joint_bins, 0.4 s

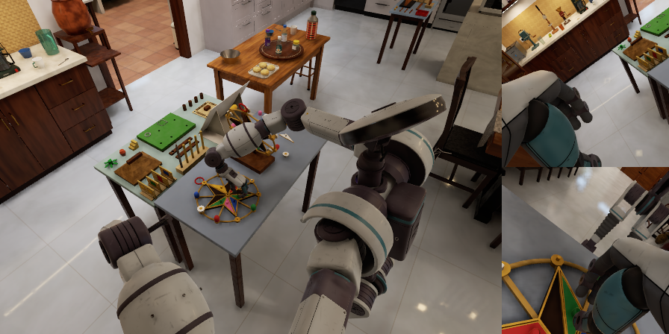R joints 93 16 -113 67 117 -92 -142, 639 -56 858, -1 1 -100, -99 -16 1, 21, tips 21 37 153, 34 78 154, 9 78 155. L joints 77 108 -46 118 96 -66 15, 464 583 1334, 4 0 -100, -100 0 -4, 50, tips 21 -23 153, 34 -93 155, 9 -93 155. Torso joints 548. Base. Camera -61 690 2085, 44 -54 -71, -79 -62 -2

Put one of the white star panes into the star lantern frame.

151 166 127 201 131 153 179 52 128 128 128 128 128 128 128 128 128 128 128 128 128 128 128 128 108 128 128 128 128 128 128 128 128 128 128 128 128 128
